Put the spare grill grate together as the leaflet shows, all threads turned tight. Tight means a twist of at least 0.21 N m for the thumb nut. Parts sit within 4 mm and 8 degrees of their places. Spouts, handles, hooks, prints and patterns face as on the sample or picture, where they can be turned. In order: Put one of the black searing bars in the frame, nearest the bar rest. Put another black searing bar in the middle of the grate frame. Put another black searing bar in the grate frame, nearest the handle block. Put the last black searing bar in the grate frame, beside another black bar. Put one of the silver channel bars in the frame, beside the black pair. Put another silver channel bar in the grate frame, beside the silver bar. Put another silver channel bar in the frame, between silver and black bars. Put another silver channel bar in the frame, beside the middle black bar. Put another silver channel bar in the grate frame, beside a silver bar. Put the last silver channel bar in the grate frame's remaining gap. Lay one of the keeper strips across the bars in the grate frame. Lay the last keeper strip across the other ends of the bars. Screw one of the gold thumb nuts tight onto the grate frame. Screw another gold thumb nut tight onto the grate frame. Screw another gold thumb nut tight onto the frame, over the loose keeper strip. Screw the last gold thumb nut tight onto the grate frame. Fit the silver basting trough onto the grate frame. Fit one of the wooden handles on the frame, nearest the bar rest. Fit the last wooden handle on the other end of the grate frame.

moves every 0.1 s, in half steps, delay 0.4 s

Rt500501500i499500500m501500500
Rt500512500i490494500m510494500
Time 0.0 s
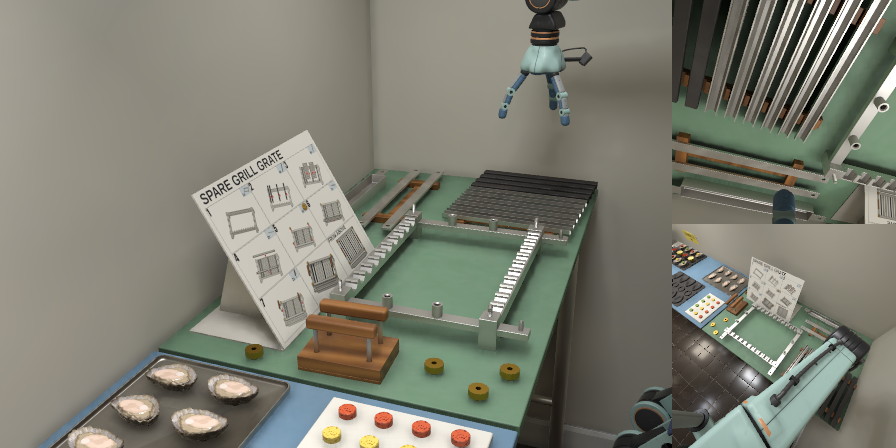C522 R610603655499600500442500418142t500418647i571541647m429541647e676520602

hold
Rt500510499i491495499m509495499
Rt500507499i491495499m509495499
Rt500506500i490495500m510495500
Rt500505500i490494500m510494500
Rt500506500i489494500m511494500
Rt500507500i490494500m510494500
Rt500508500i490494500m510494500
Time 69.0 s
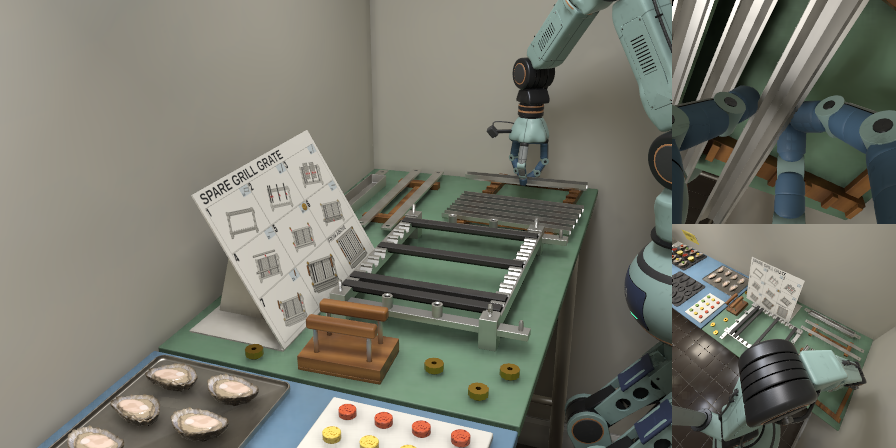C522 R609644677497600496546505588014t500475647i509508643m496508644e638526619

R445500409
R445500406
R444500408499498502500
R442500406
R445500409
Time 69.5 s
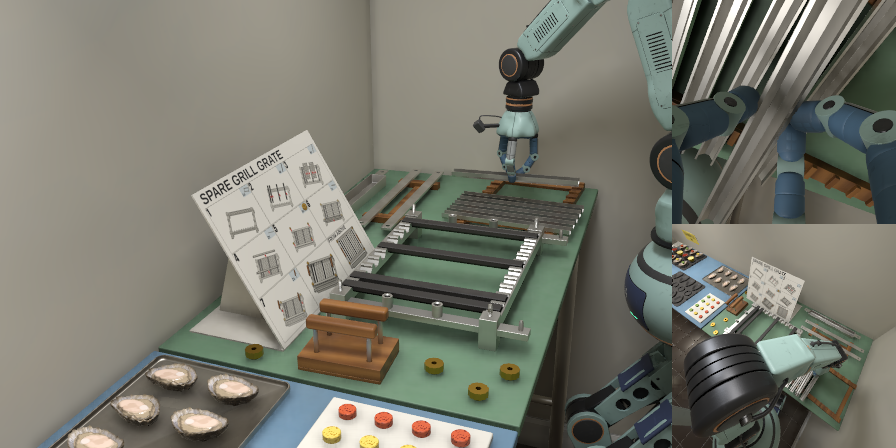C522 R596640654498600496546505589014t500475647i509508643m496508644e640522606

R445500409499498502500
R443500409
R443500409t500515493m507487493
R442500406
R444500410499498502500
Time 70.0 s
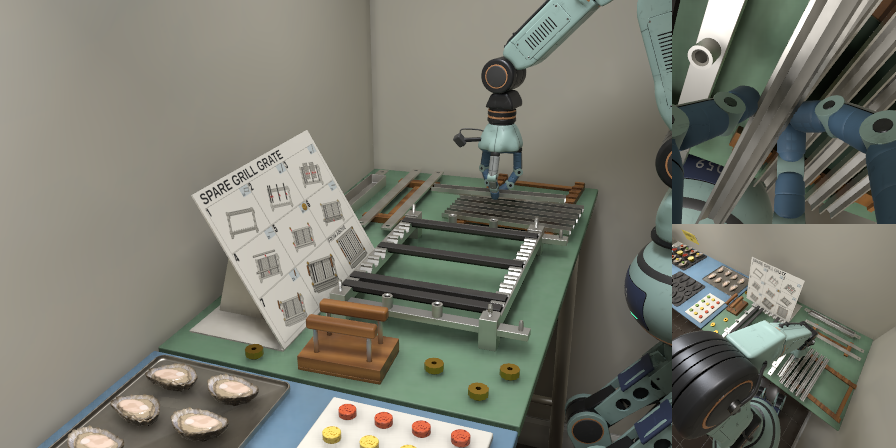C522 R581640628498600496544504589014t500475647i509508643m496508644e641522600

R442500406
R444500408
R442500406497498500500
R442500406
R442500406
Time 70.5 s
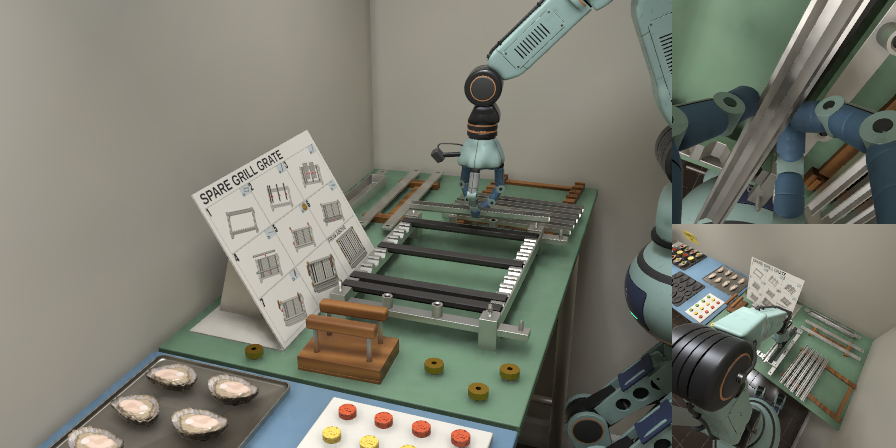C522 R566640603498600496543504590014t500475647i509508643m496508644e634523596

R444500408
R446500412499498502500
R448502416
R454512426
R464524440
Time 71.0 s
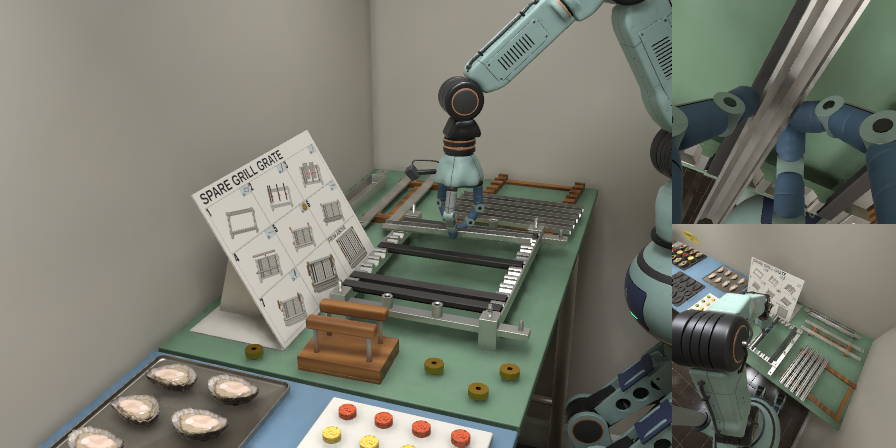C522 R551640577498600496543505590014t500475647i509508643m496508644e623529590

R478530461
R490528481
R497518495
hold
Rm506486493
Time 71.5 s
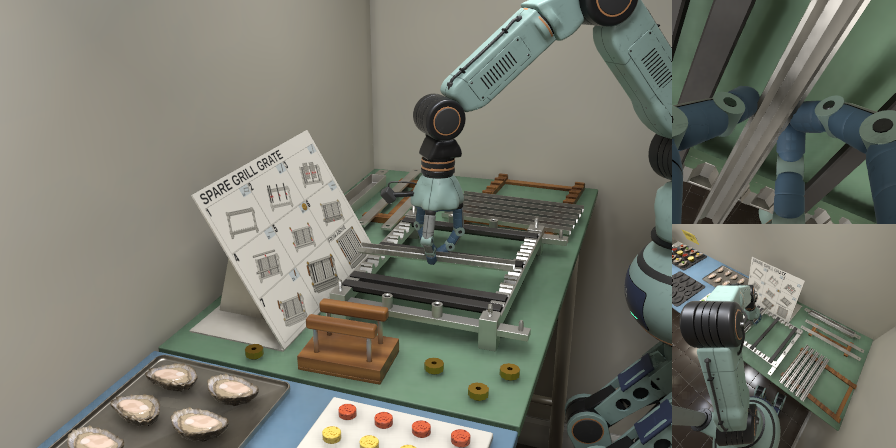C522 R540644559498600496542505591014t500475647i509508643m496508644e612536583

hold
hold
R500502500497502500500
R501508498495504503500
R501510498495506503500
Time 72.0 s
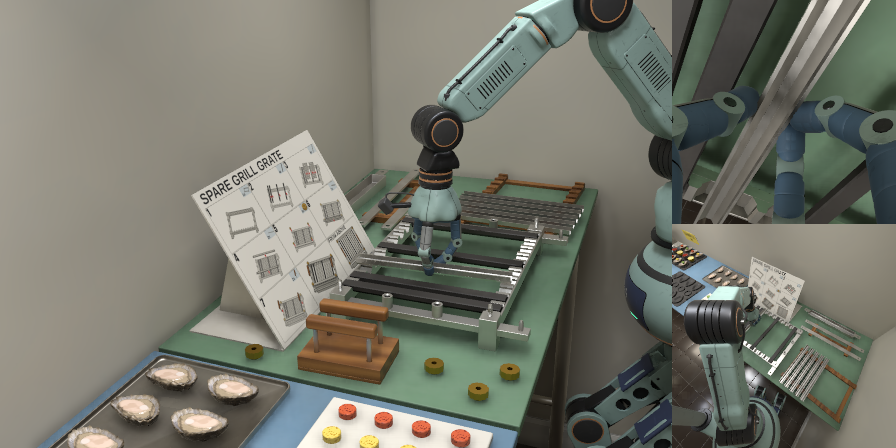C522 R539647558497600495542506591014t500475647i509508643m496507644e610537582

R501510498493504502500
R501514498496502502500
R500514500
R500514500
R500512500
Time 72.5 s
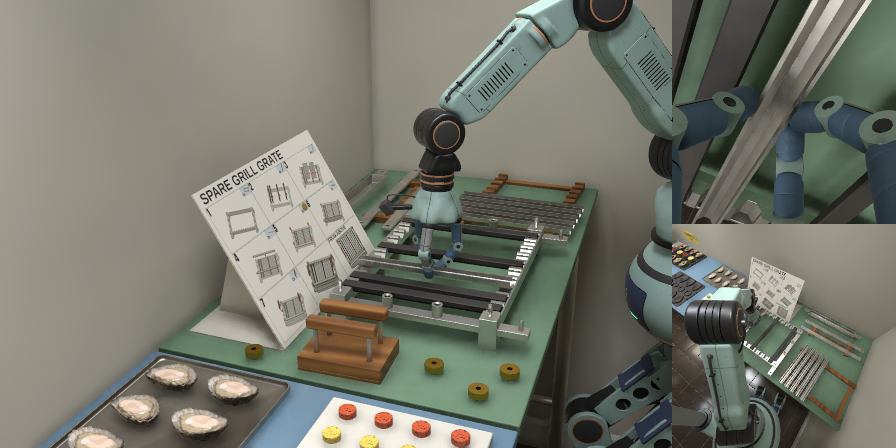C522 R540649558496599491545510589014t500475647i508507643m495507644e610537583

R500508500
hold
hold
Rt500509496i497496498m505493496
R500500500500502500500t500502500i499499500m501498500
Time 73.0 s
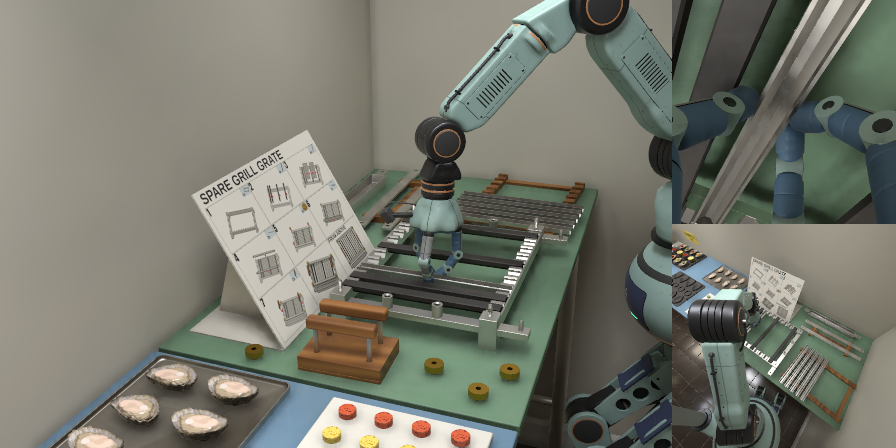C522 R539653558495599491545511589014t500475647i509507643m496507644e609538583

R500496500t500498500i501501500m498501500
R501488498500500500500t500496500i503502500m496502500
R500482497t500493499i509505500m489505500
R502476501t500490499i515507502m478508501
R507468514t500494500i513505503
R517462530t500501500i509503502m489503501
R534472556t500505500
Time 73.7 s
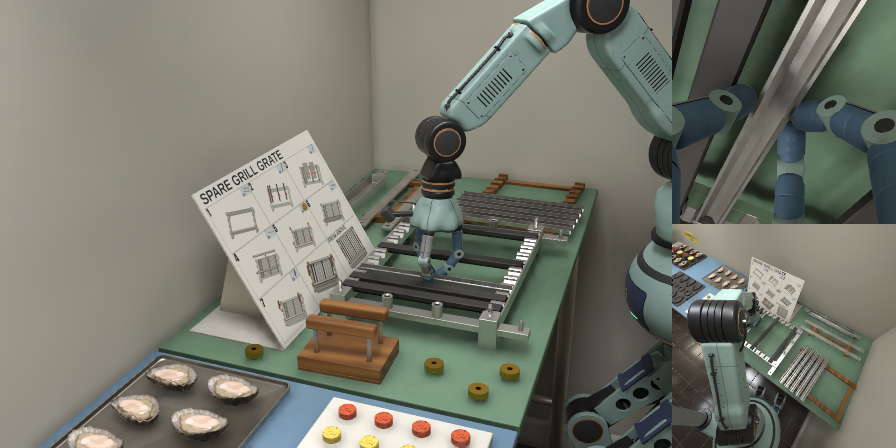C522 R540651558495599490545511588020t500472647i511509643m493510645e610537583

R546486579501500498500i502501501
R553494590m500500501
R557498591i501500501
R559500592501500498500
R556500592503500497500
